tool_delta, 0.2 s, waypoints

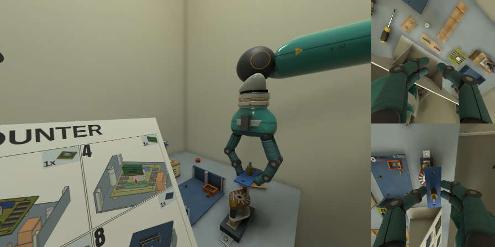R 145 142 270, 0 100 -1, 71 -1 -70, 25, tips 0 -20 145, 12 22 146, -12 21 147. L -294 -38 142, 0 100 -1, 24 1 97, 16, tips 0 17 146, 12 -16 147, -12 -16 146. Base. Camera 279, 0 11 99, 100 0 0

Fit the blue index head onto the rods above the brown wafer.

R501495501500500500486t500515494i500489496m500487496 L500500500t500501500i500500500m500500500 B500500500
